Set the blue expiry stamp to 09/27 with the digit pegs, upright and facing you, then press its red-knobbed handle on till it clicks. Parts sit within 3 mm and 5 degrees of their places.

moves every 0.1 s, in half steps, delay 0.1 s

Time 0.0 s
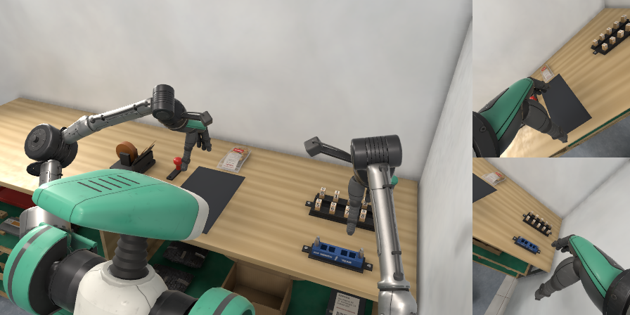C531 R559619404501600500546500589096t515488623i521606624m504606625r487607622l472604602e545625317 L474634479501600500454501411096t515512623i521394624m504394625r487393622l472396602e384620467

hold
R499494498 L499492498e505502504
R497480495502500499500e502484496 L497478495502500499500e512504511
R496460493e502466492 L497460492e517496511
R494446492e499448491 L497446492e519484507
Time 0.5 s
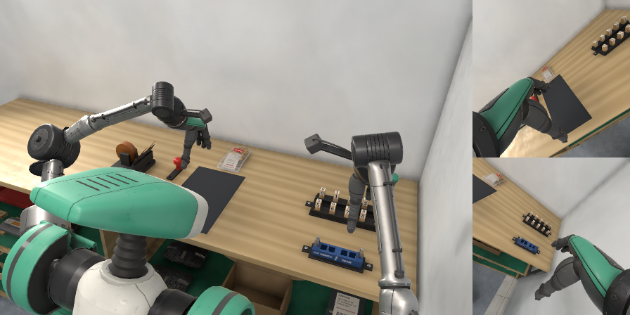C531 R559615404501600501546499589096t515488623i521606624m504606625r487607622l472604602e545621317 L473629479501600501454501411096t515512623i521394624m504394625r487393622l472396602e385620469

R498440494e494436492 L497438495e523476502
R501444497e493436490 L499444498501500502500e519474499
R500452500e495442489 L501454502e511470495
R500458500e497446488 L501460502e506470494
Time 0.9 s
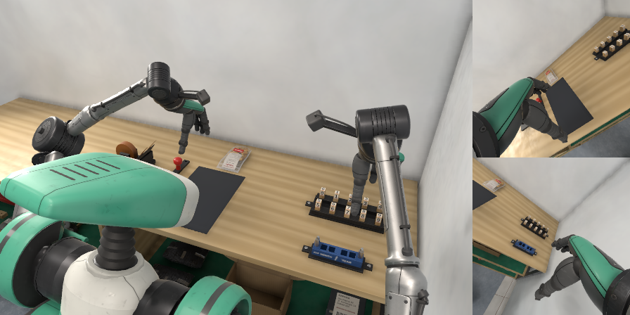C531 R559605402501600501546499589096t515488623i521606624m504606625r487607622l472604602e544612315 L473619478501600501454502411096t515512623i521394624m504394625r487393622l472396602e388616469

R501458502e495444489 L501458502500500500500e507470493
R501456502e493442490 L500456500e509470492
R499460503e496446491 L501460502e507472493
R499460503e496446491 L501460502e510474493
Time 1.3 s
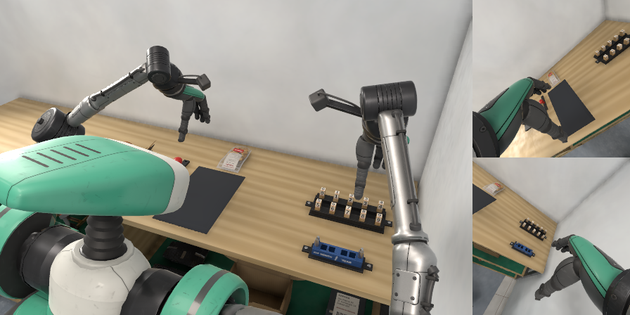C531 R559595403501600501546499589096t515488623i521606624m504606625r487607622l472604602e543597313 L473609478501600501454502411096t515512623i521394624m504394625r487393622l472396602e390609467

R502462503e497446492 L502462503e513478494
R503468505e500450493 L502472503498500501500e513486494
R503482505498500501500e502466496 L502486503e513500498
R501496504 L502498503e513512501
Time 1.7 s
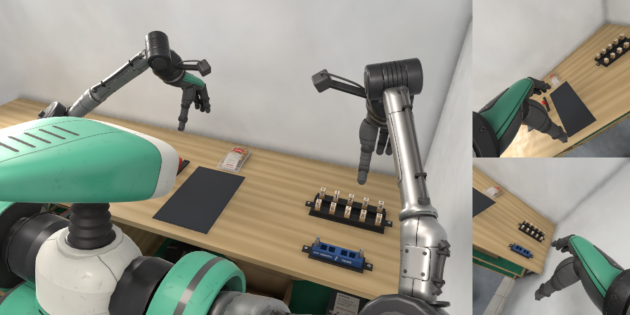C531 R559589404501600501546499589096t515488623i521606624m504606625r487607622l472604602e542589312 L473603479501600500454501411096t515512623i521394624m504394625r487393622l472396602e392606466

R502504503
hold
L500496500
hold
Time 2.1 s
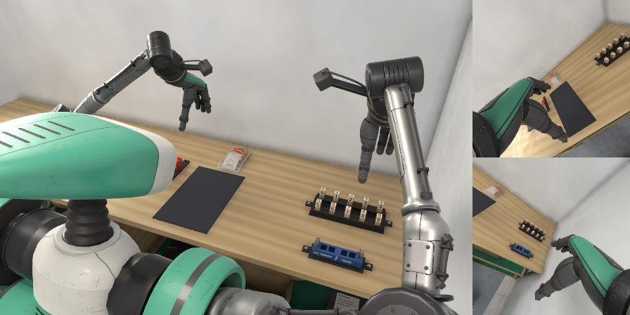C531 R560589404500600500546500589096t515488623i521606624m504606625r487607622l472604602e543587312 L474604480501600500454501411096t515512623i521394624m504394625r487393622l472396602e394607466

hold
B503502497
B510504492
B518508486
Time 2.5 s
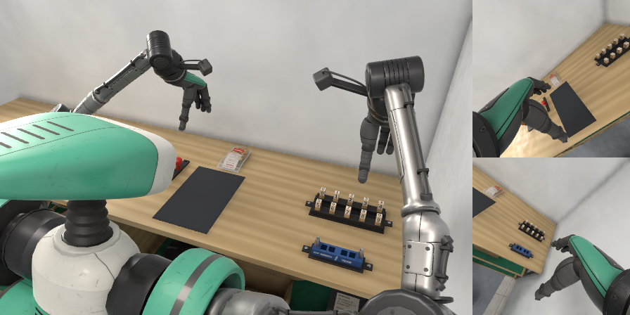C531 R560589403501600500547500589096t515488623i521606624m504606625r487607622l472604602e542587312 L475603480501600501453501412096t515512623i521394624m504394625r487393622l472396602e395607468

B526511480
B532514475
B537515472
B539516470
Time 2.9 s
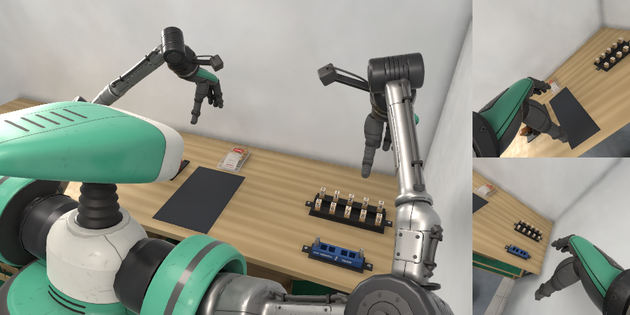C531 R564589409501600500552500585096t515488623i521606624m504606625r487607622l472604602e541587318 L484604491501600500448501415096t515512623i521394624m504394625r487393622l472396602e404607483

B540516468
B538516469
B536515472
B531513476
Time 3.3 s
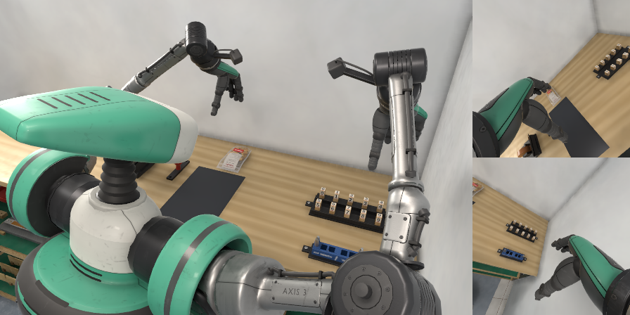C531 R570589414500600500559500581096t515488623i521606624m504606625r487607622l472604602e539587326 L497604502501600500440501420096t515512623i521394624m504394625r487393622l472396602e416607501

B525510480
B517507486
B509504493
hold
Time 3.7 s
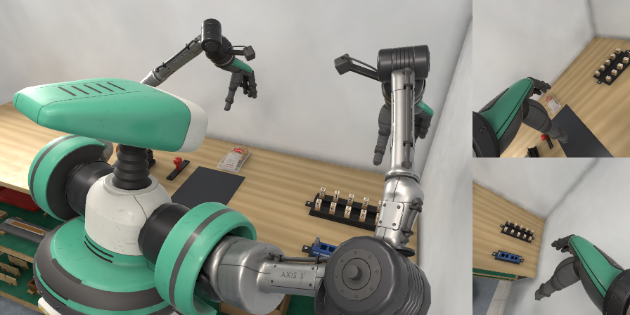C531 R573589417500600499562500578096t515488623i521606624m504606625r487607622l472604602e538587329 L504604508501600500437500422096t515512623i521394624m504394625r487393622l472396602e423607509

hold
hold
hold
hold
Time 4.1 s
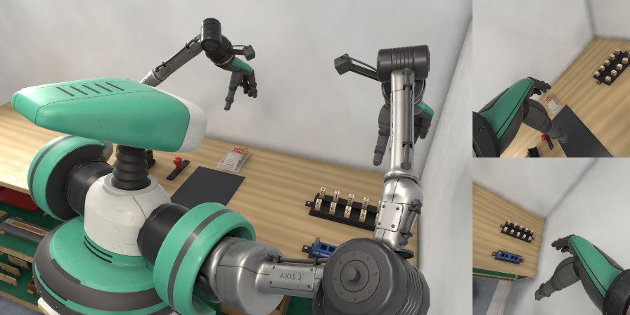C531 R573589416501600500562500578096t515488623i521606624m504606625r487607622l472604602e538587329 L504604507501600500437501422096t515512623i521394624m504394625r487393622l472396602e423607510

hold
hold
hold
R502504499
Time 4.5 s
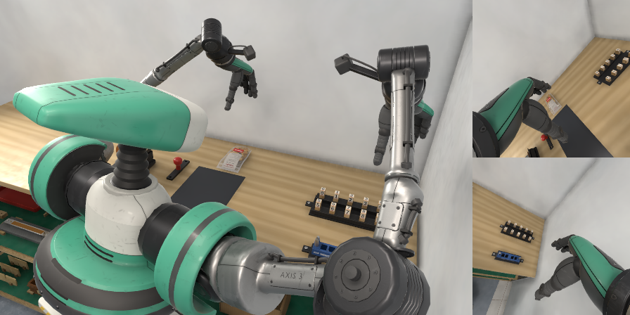C531 R573589416501600500562500578096t515488623i521606624m504606625r487607622l472604602e538587329 L504604507501600500437501422096t515512623i521394624m504394625r487393622l472396602e423607510

R511516498498502501500 L500500500
R524538493498506501500
R535564491498508504500
R540592492496508505500
